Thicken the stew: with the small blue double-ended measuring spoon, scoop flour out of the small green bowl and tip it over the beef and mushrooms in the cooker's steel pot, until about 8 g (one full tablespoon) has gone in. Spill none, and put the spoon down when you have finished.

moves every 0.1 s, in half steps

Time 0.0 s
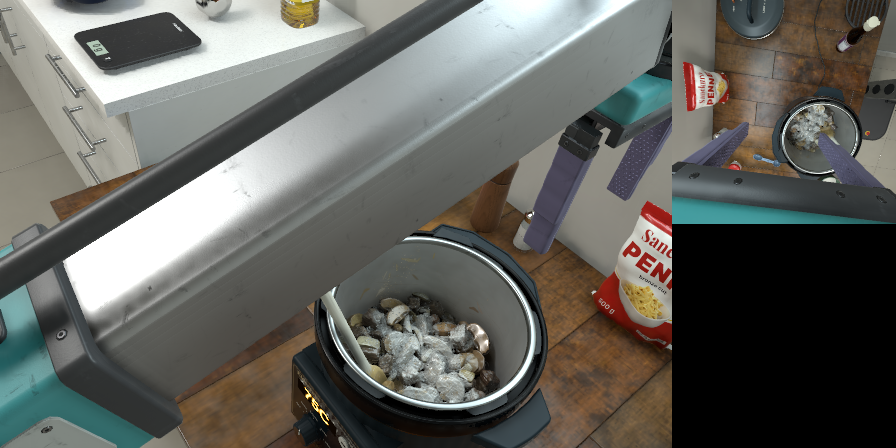C545 R568597353500600500419500441128e548535341

R500500500500500500497
R496502507499498499500
R493508517497492497490
R481516537493484493500
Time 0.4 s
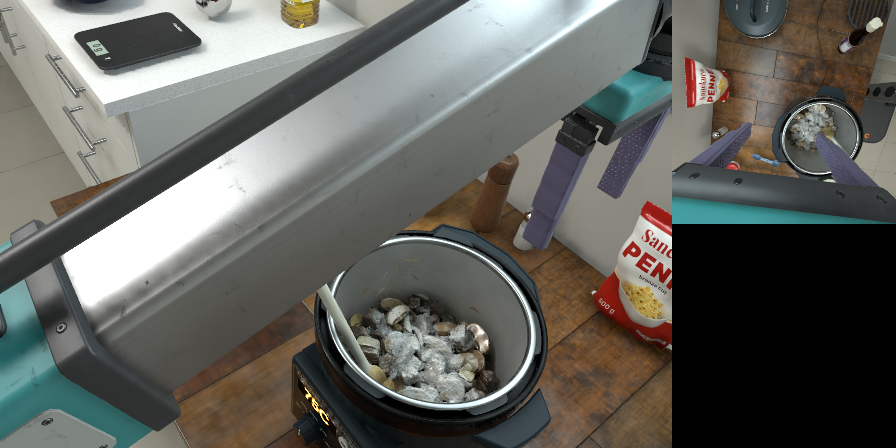C545 R567598356502600499422500438118e547535343

R472526555489478488490
R460536572486472482500
R454544582485466478491
R448550588484464475500
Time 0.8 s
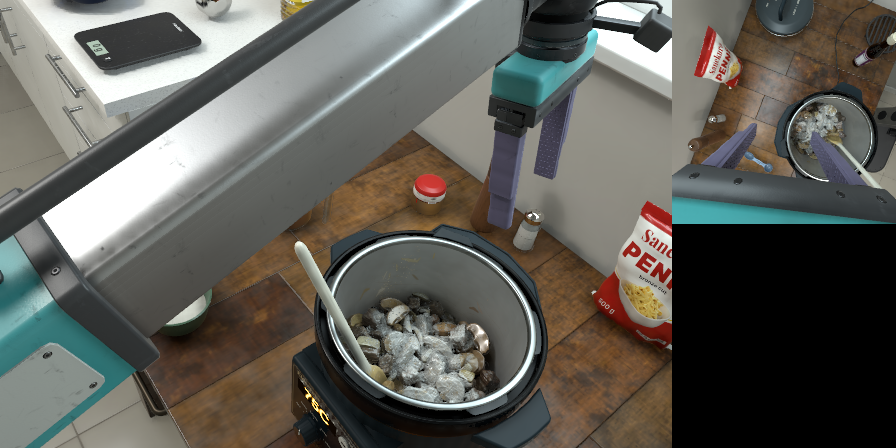C545 R559606371516598490438502422099e532543360

R446556588486464477490
R444560584487464475500
R445566580491466474491
R443570575491466474500
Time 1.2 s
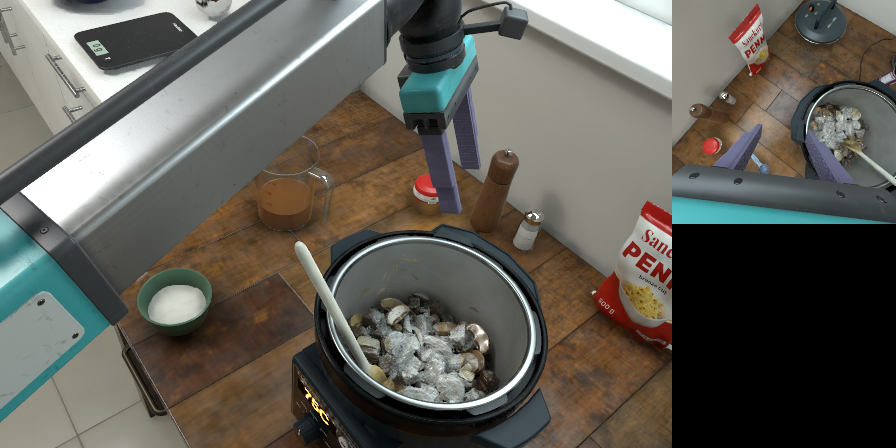C545 R547620389537592489460505408080e508558377

R443574573491464474491
R445578571494462473500
R446582564496460475492
R448588558496460475500
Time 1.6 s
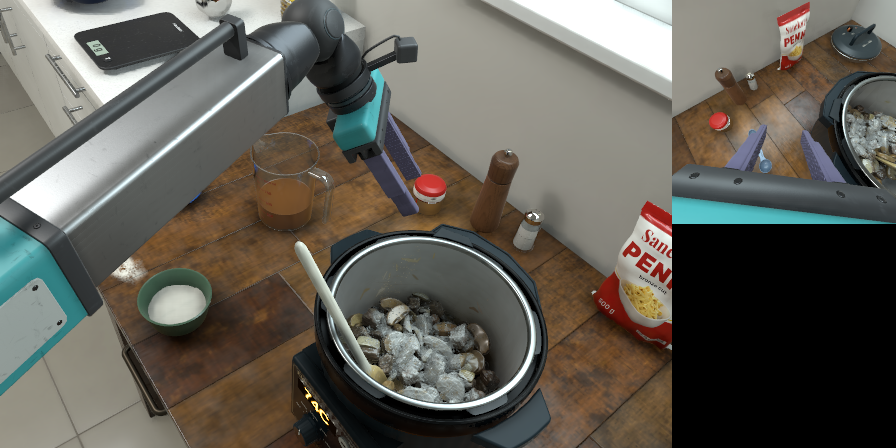C545 R535637403556583497489505401063e485578384

R451594552497458473497
R453598547499454475500
R457602539500450479500
R466604532502450480500
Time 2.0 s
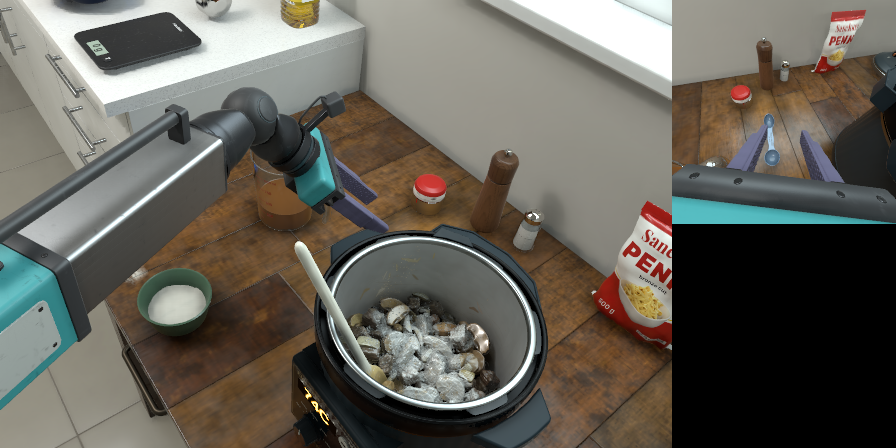C545 R526658413568571518523502403060e468603380

R477604525503454481500
R491590522502462486500
R508572518502472491500
R515550516501482496500
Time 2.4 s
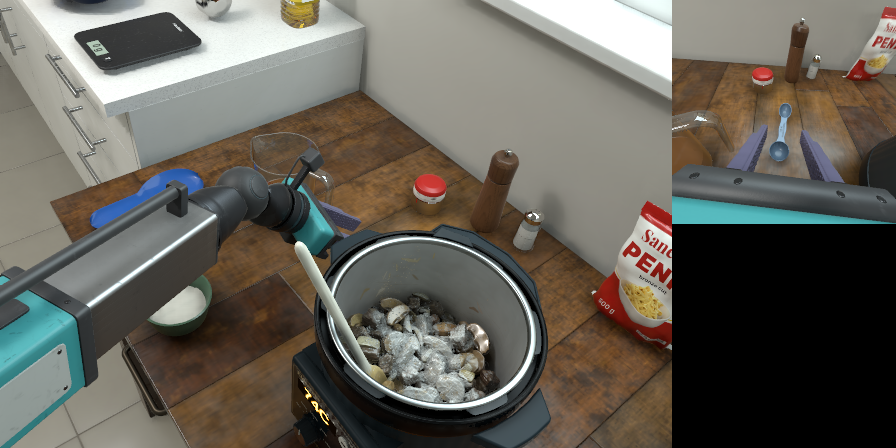C545 R525676417568564536547500412060e465624371

R516530512
R512514508
hold
hold
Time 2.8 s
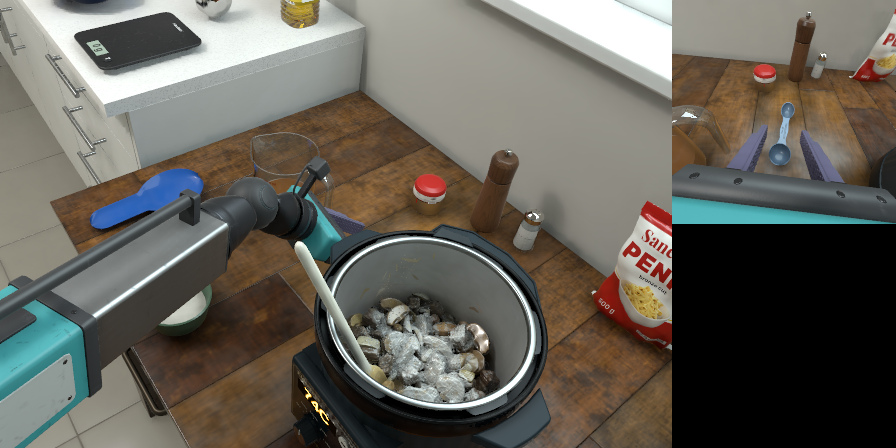C545 R527679418567564537549500413060e468628371

hold
hold
R506506502500500500493
R513514506500500500479
R520524510
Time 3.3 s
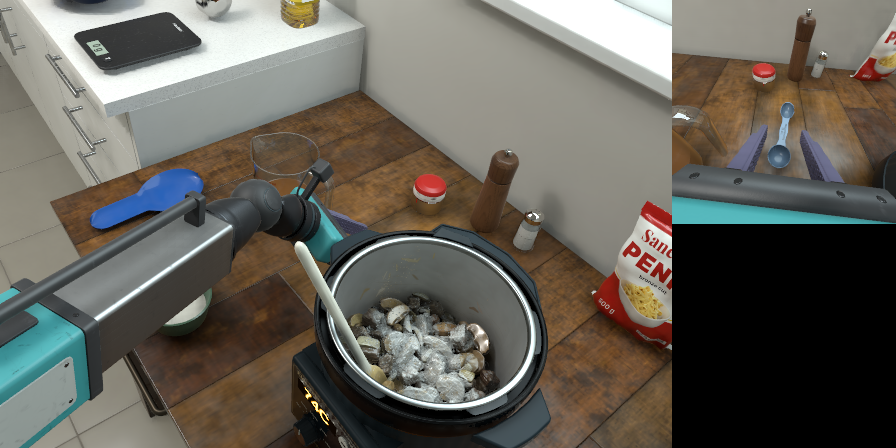C545 R529681419567564537548500413060e469630372

R525528514500498500474
R523526513
R518524510500500500493
R510518506
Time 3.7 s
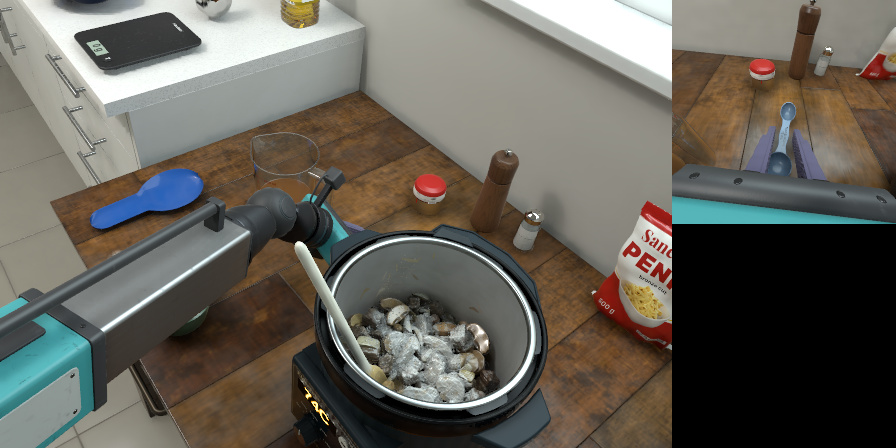C545 R533686422567564537549500413032e473635375

R507510504
hold
R501500501
R500500500500500500468
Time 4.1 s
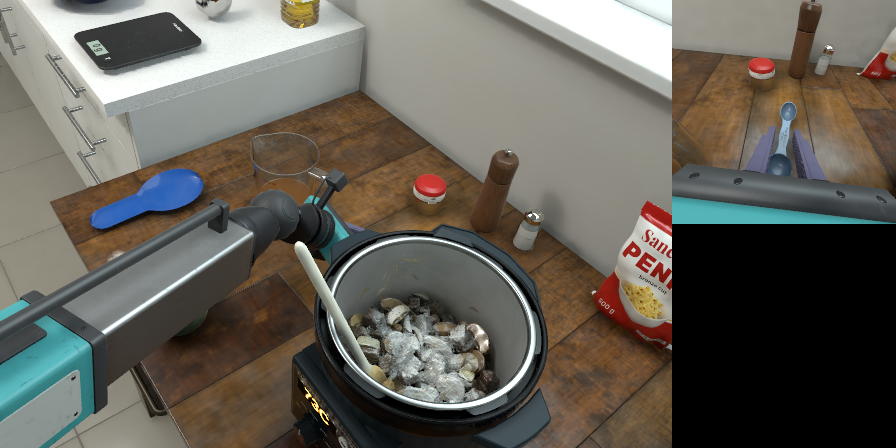C545 R534687422567564537549500413021e474636375

hold
R500500500
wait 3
R494492498
R488482495
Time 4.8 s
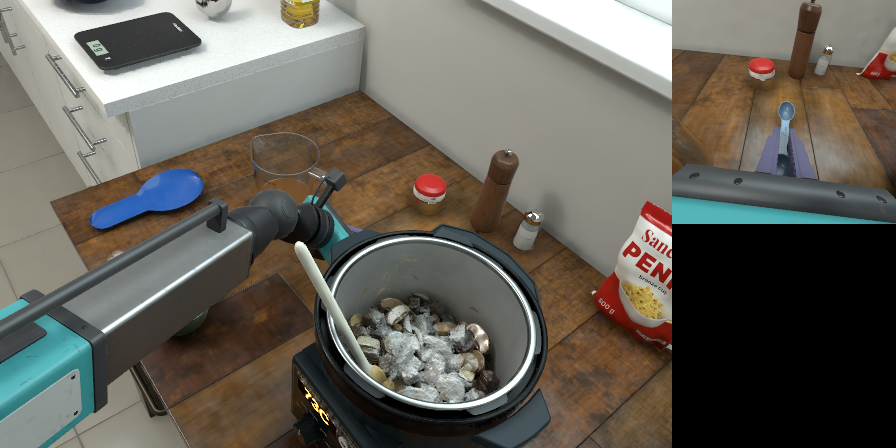C545 R533686422567564537549500413015e474635375

R477470487500500503500
R462460480498502506500
R442452472494504513500
R422448468491508522500
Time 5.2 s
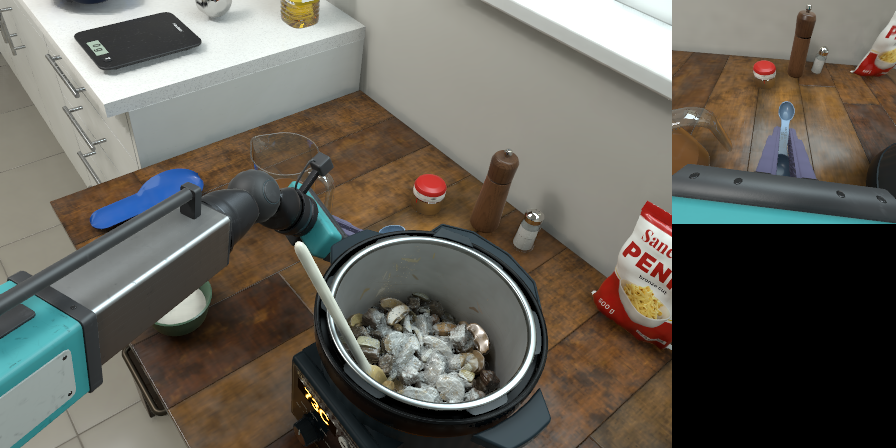C545 R523677417563570534547501412015e468626372

R403452459486514533500
R391456454481518542500
R383456454480518549500
R378456453480520552500
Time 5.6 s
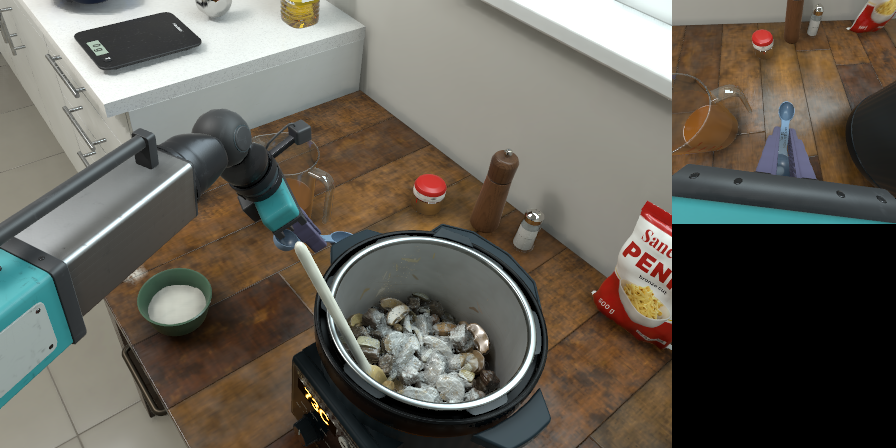C545 R500668407542589518535503406015e460606372

R375456453479520554500
R373456453479520556500
R373462453482522559500
R371468452485522562500
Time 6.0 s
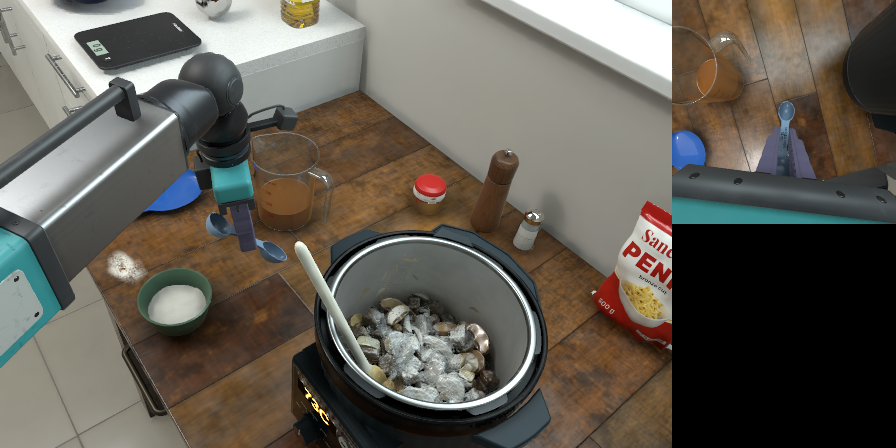C545 R474659397505600503520501402015e459591373

R370476454487522563500
R373486456489520563500
R384496461493518558500
R403504467494516551500
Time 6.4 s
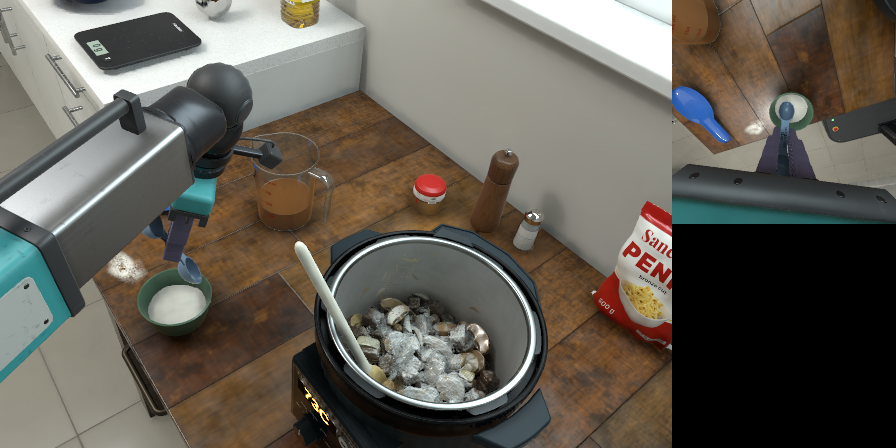C545 R448657388464593499506501400015e461591368

R429506477496512537500
R455506487497508524500
R478504494499504513500
hold
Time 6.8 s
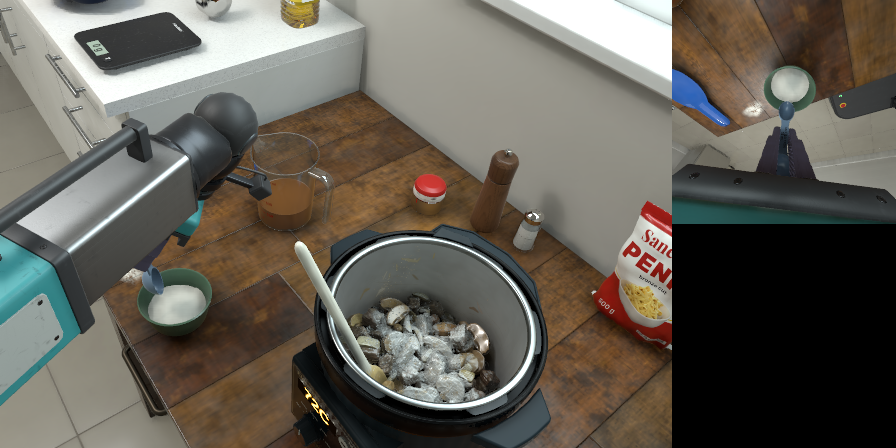C545 R440658386450587500501500400015e462597364

R500500500
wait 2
R503506500
R504514501499502501500
R506526502499502504500
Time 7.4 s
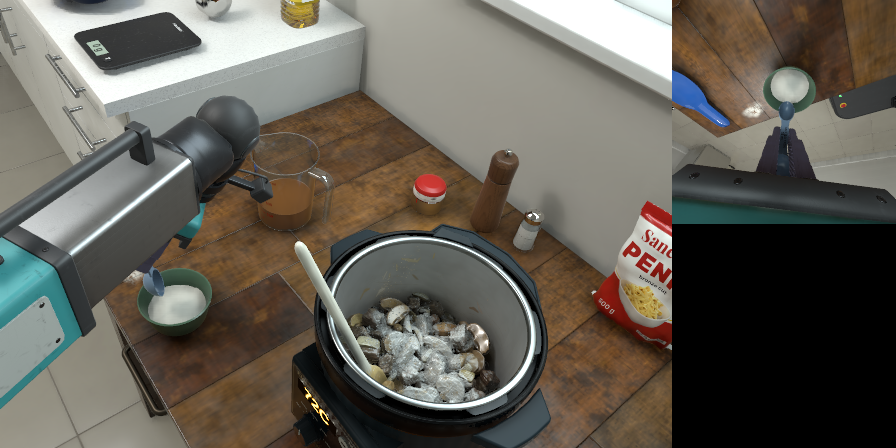C545 R440659386450586500500500400015e463598364

R506538502500500506500
R504544501502500507500
R506542500500500506500
R514534499499500504500
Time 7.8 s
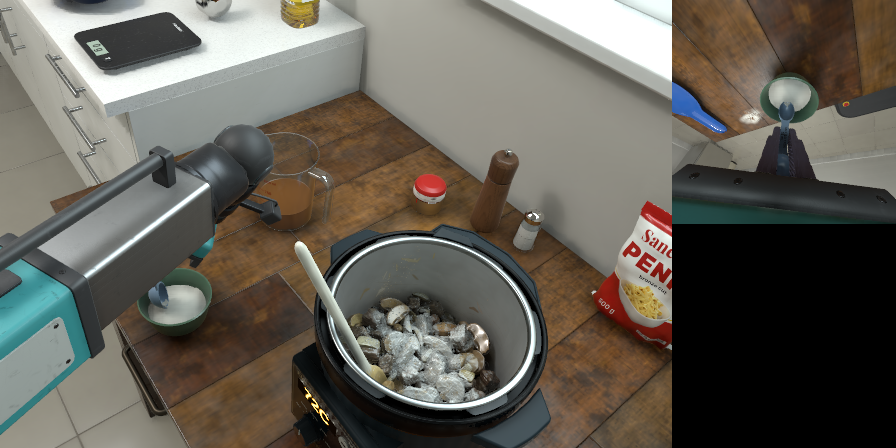C545 R442668386445584500500500400015e467607365

R521522500
R528512501501500496500
R533506500501500487500
R527506500500500476500
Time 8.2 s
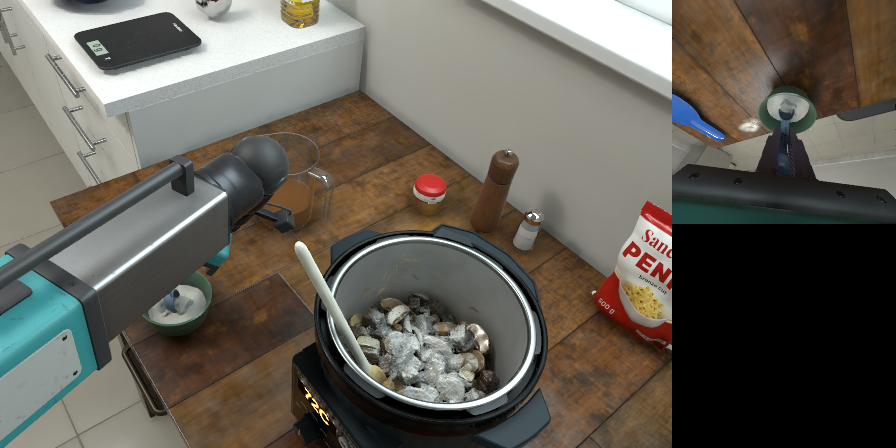C545 R447671386448585500500500400015e471609365

R518508500500500467500
R506510500499500462500
R494510500499500462500
R489510501499500462500
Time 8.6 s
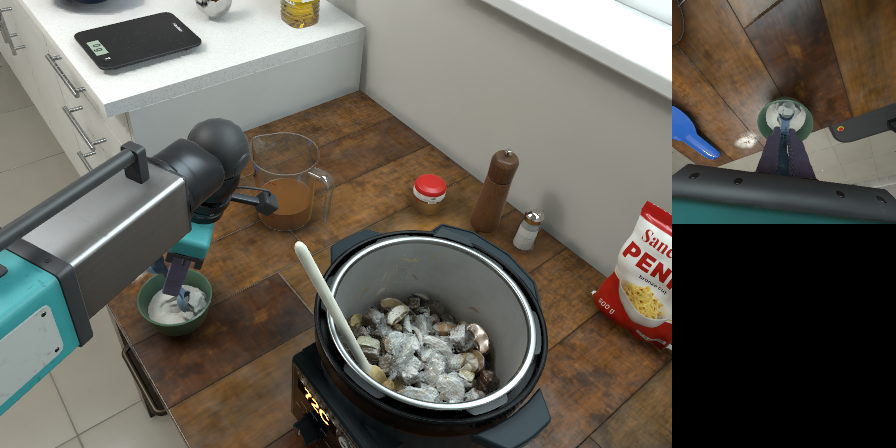C545 R449672386470596500500500400015e458604364

R486510501499500462500
R484512499501500463500
R484512499501500463500
R486514501501500463500
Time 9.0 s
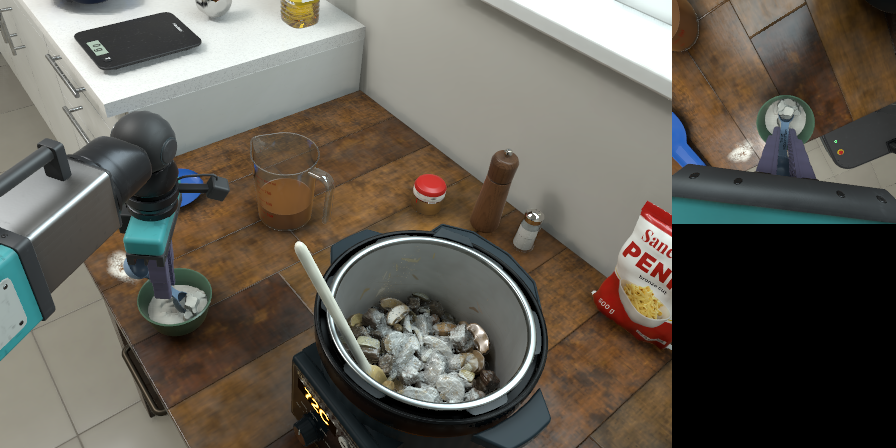C545 R446675386498600500500500400015e439603363

R487514499499500462500
R489514501499500462500
R492512500499498462500
R492512500501498463500
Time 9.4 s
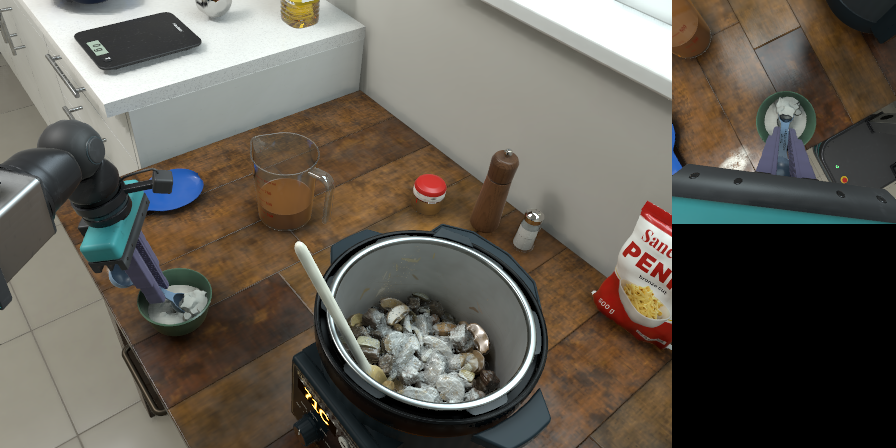C545 R443678386526597499500499400015e420607362

R492510500501500463500
R493506499501500463500
R496502502501500463500
R497496500499500462500
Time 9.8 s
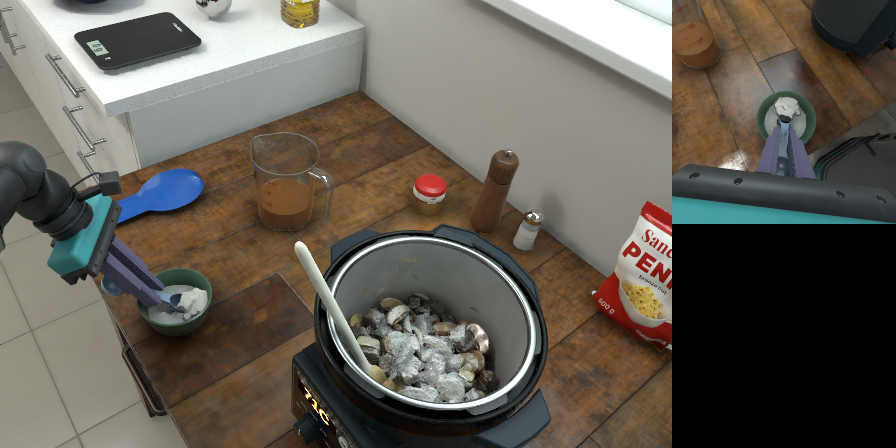C545 R442679386551586500500500400015e404615361

R496492499499500462500
R492486500499500462500
R489482501501500463500
R487476499499500465500
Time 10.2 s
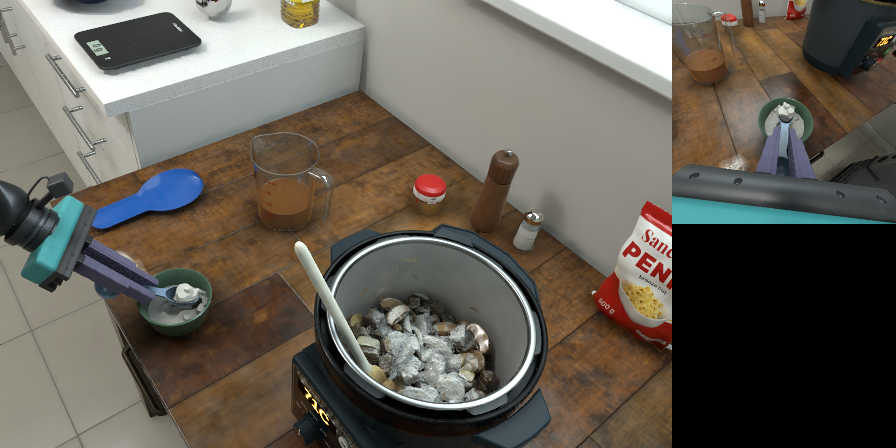C545 R441677386573569500500500400015e390623362

R486470501500500467500
R487474499500500476500
R490480499501500484500
R494490500500500492500
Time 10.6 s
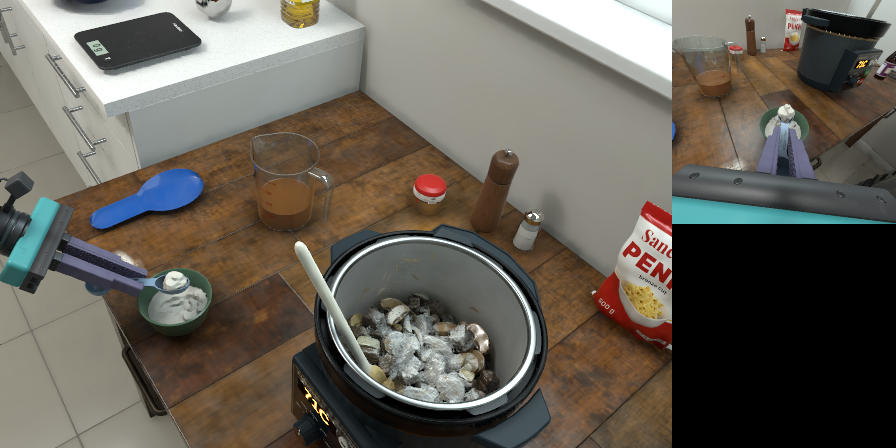C545 R438671386584554500501500400015e382627362

R499496501
hold
hold
hold
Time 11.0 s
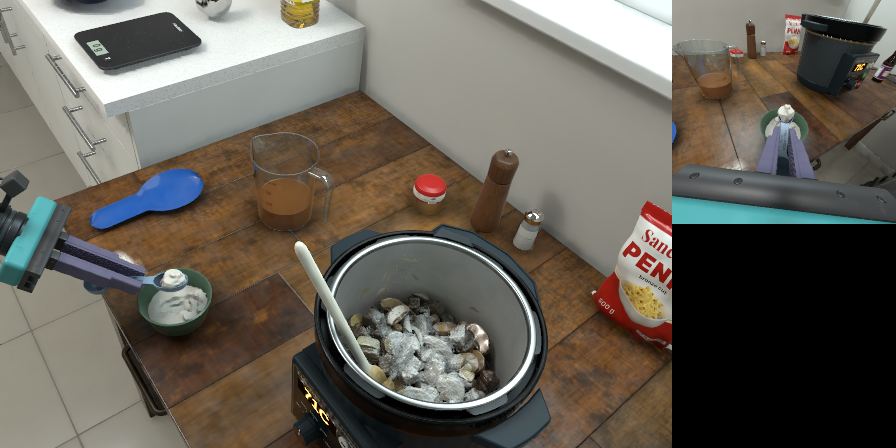C545 R438671386585553500500500400015e381627362

hold
hold
R504494498
R511486497500502500500
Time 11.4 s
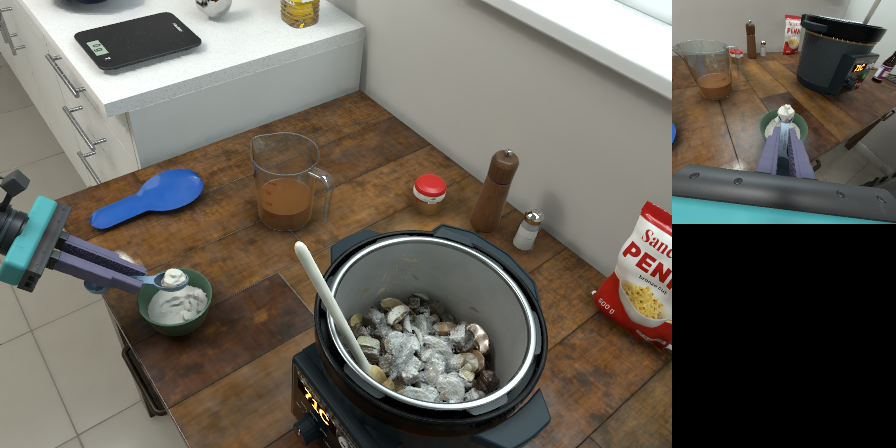C545 R438670386585553500500500400015e381627362

R521472495500506500500
R528460493500508500500
R538446491500508500500
R546434490500510500500
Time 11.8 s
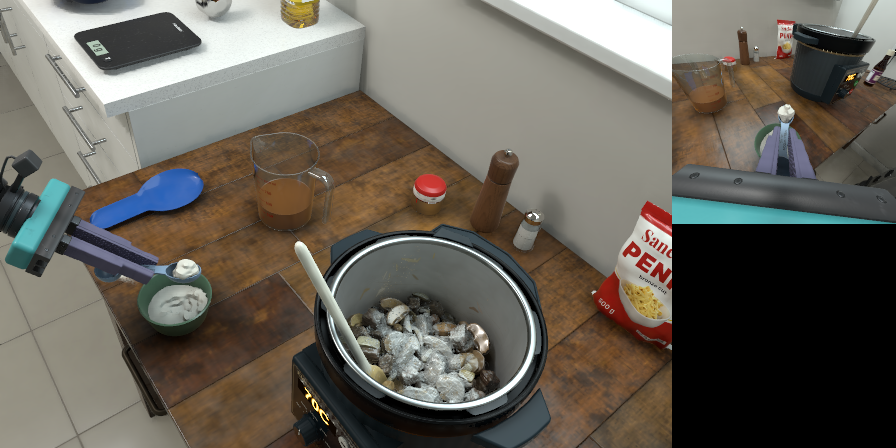C545 R445661384584554495495500400015e386620363

R553424488500512500500
R557420487500512500500
R559420485500512500500
R561422485500514500500
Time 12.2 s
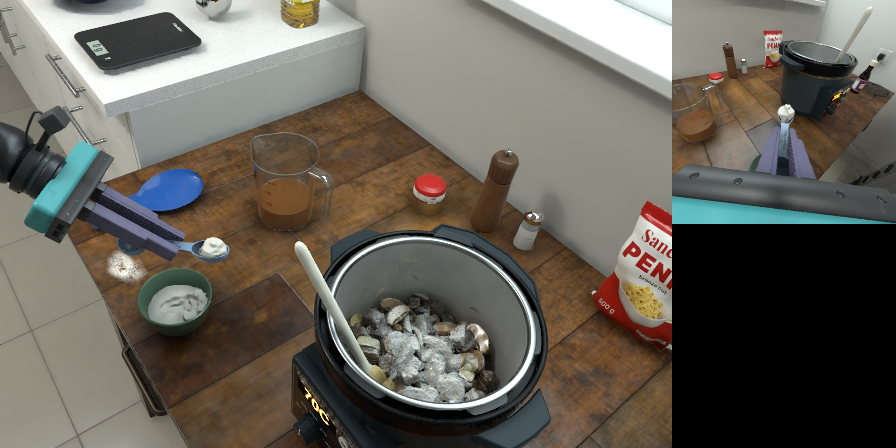C545 R457644381583555488486500401015e397605365

R564424485500514500500
R567426482501514499500
R568430480501514499500
R571434480499514499500
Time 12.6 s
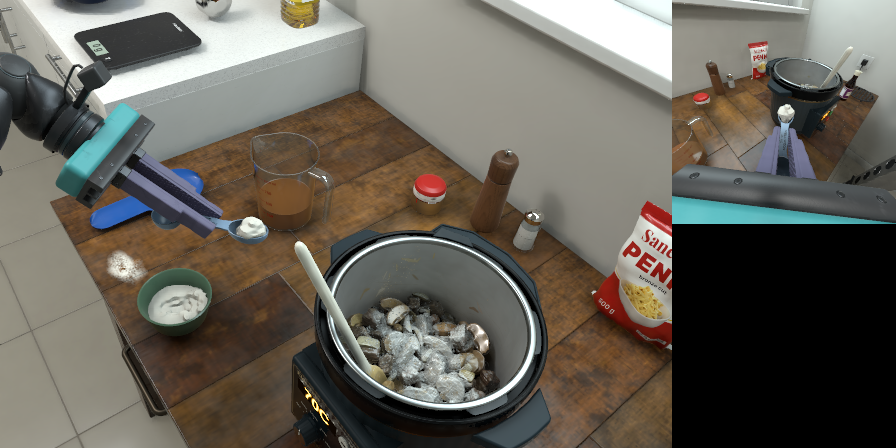C545 R472628377580556480475500403015e410592367

R577442480500514500500
R581448476500516500500
R583456473500516500500
R586466472500514500500
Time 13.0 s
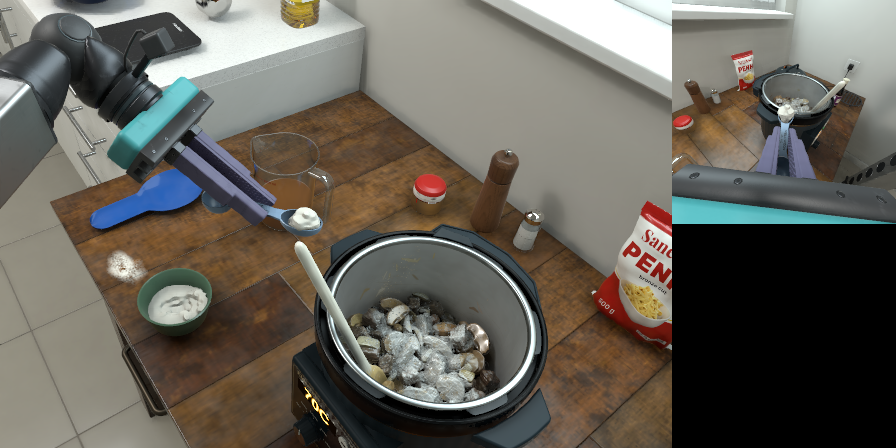C545 R489618372577557471464500407015e426582369

R590478471500514500500
R592486469500514500500
R590494468501514499500
R589502469503514497500
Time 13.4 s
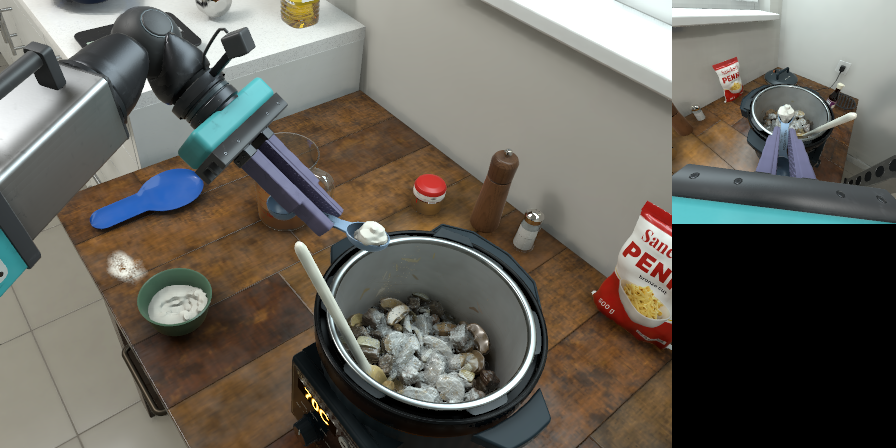C545 R509616365573557463455500411015e445579369

R579508474510518495500
R570510482518524489500
R557510490529530480500
R547506496540536474500
